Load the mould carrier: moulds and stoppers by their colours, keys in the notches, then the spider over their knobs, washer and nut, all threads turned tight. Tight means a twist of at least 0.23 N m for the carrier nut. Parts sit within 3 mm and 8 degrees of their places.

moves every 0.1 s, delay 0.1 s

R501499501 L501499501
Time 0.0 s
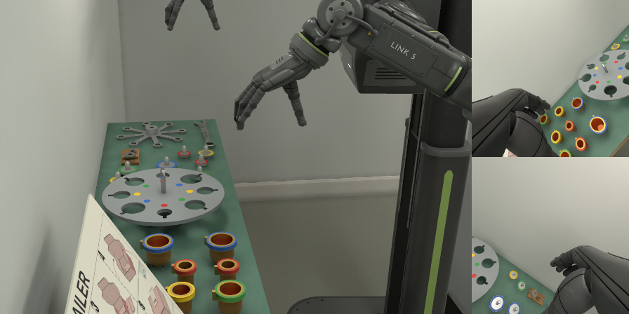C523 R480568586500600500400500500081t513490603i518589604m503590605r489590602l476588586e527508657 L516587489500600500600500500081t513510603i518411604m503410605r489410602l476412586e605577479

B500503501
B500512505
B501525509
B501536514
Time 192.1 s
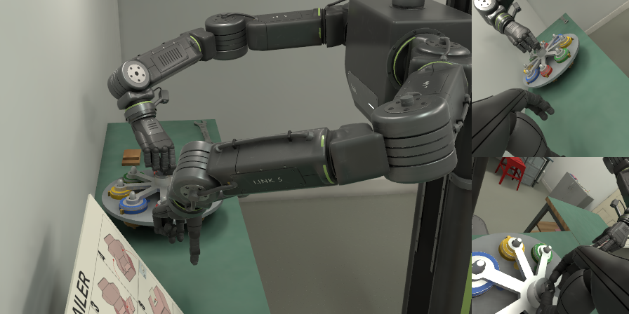C523 R465635541500600500560500420006t514526590i515552591m505536562r491534555l482533550e498579611 L481637473500600500545500411063t513498605i520423606m505423605r491466555l482467550e558572432

Rt502516491i503485490m501500497l501500498
Rt502517491i504484489r501500497
R501500502500503500500t502519490i503482489m500500497l501501498e500497501
R501500502500517501500r500500498e500494515
R501500501500531501500i504481488m500500497r500500498l500500498
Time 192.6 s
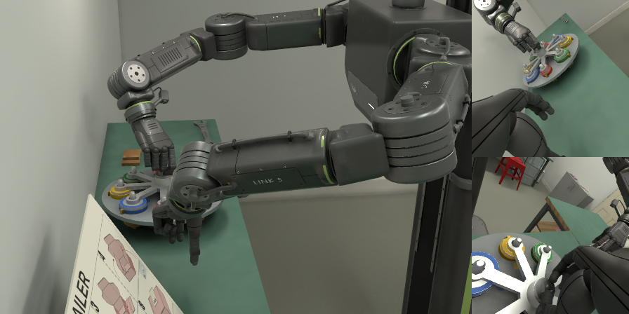C523 R465635541500600500559500419005t515527589i515552591m506536558r492534552l482533548e498579612 L481637473500600500545500411063t513498605i520423606m505423605r491466555l482467550e558572432

R501500502499534500500r500500498l500500498
R500500502499530500500
R500500502499525500500m500500498r500500498l500500498e502488516
R500500502499523500500
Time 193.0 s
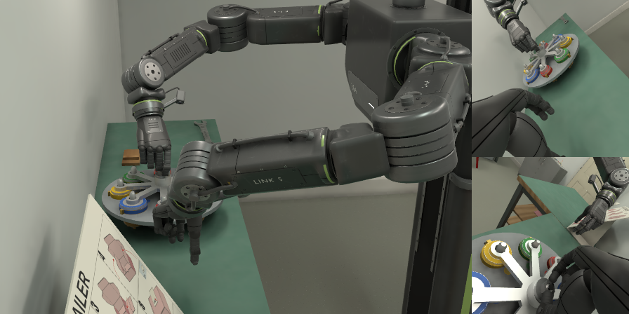C523 R465635541500600500530501405005t514527590i515552591m506536556r492534550l482534546e499576621 L481637473500600500545500411063t513498605i520423606m505423605r491466555l482467550e558572432

R500500502500523500500
R500500502500523500500m500501499r500501499l500501499
R500500502500523500500
R500500502499523500500
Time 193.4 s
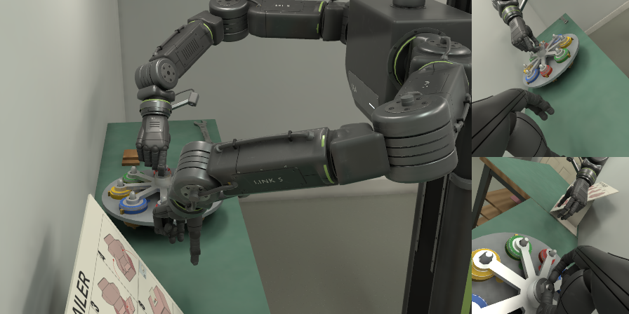C523 R465635541500600501498501400005t514527590i516552591m506537554r492534549l482534544e500570625 L481637472500600500545500411063t513498605i520423606m505423605r491466555l482467550e558572432

R500500502499523500500m500501499r499501499l500501499
R500500502500522500500
R500500502500522500500
R500500502500522500500e501479490
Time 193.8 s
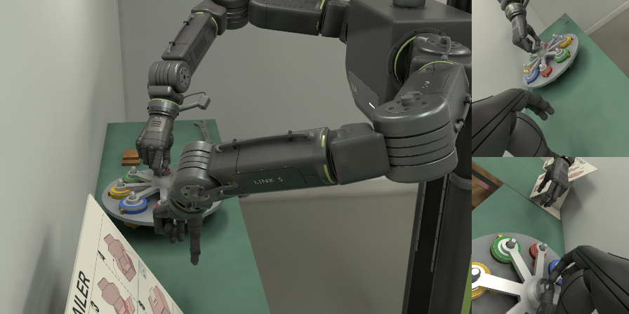C523 R465635541500600500470500405006t514527590i516552591m505538553r491535548l482535543e500562625 L481637472500600500545500411063t513498605i520423606m505423605r491466555l482467550e558572432

R501501502500523500500e501488494
R501501502500523500500e500498498
R500501502500523500500
R500501502500523501500
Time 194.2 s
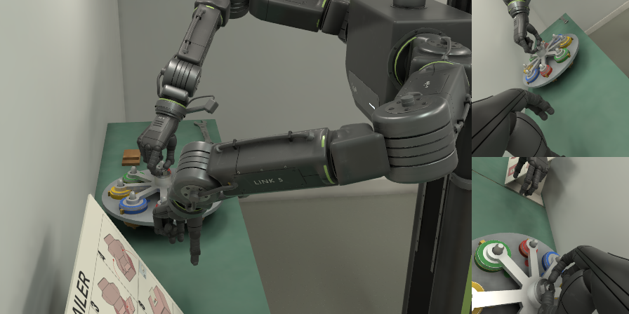C523 R465635541500600501449501414006t513527590i516552592m505538553r491535547l482535543e501556623 L481637472500600500545500411063t513498605i520423606m505423605r491466555l482467550e558572432

R500501502500523501500
R500501503499523501500
R499500503499523500500t507519489r500501499
R499500503500522500500
